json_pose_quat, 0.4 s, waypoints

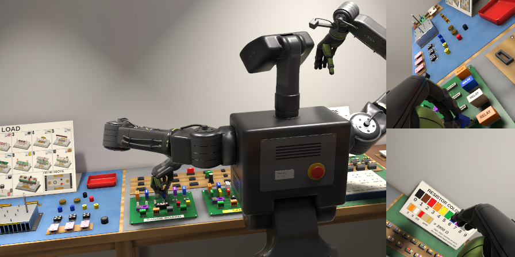R 424 -284 469, 0 0 -100, 100 0 0, 96, tips 15 -12 123, 21 106 124, 4 106 125, -13 107 122, -28 104 102. L 400 333 58, 0 4 -100, -1 -100 -4, 1, tips 14 -40 124, 24 -57 125, 7 -56 125, -10 -43 56, -22 -42 51. Base. Camera -997 371 753, 94 -11 -31, -13 -99 -5
{"right": {"position": [0.424, -0.284, 0.469], "rotation": [0.002, -0.707, -0.708, 0.000], "gripper": 0.096, "thumb": [0.015, -0.012, 0.123], "index": [0.021, 0.106, 0.124], "middle": [0.004, 0.106, 0.125], "ring": [-0.013, 0.107, 0.122], "little": [-0.028, 0.104, 0.102]}, "left": {"position": [0.400, 0.333, 0.058], "rotation": [0.021, -1.000, 0.003, -0.001], "gripper": 0.001, "thumb": [0.014, -0.040, 0.124], "index": [0.024, -0.057, 0.125], "middle": [0.007, -0.056, 0.125], "ring": [-0.010, -0.043, 0.056], "little": [-0.022, -0.042, 0.051]}, "base": [0.000, 0.000, 0.000]}

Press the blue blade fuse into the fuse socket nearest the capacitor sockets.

{"left": {"position": [0.402, 0.328, 0.076], "rotation": [0.022, -1.000, 0.014, 0.003], "gripper": 0.000, "thumb": [0.019, -0.061, 0.115], "index": [0.021, -0.043, 0.120], "middle": [0.005, -0.045, 0.119]}}
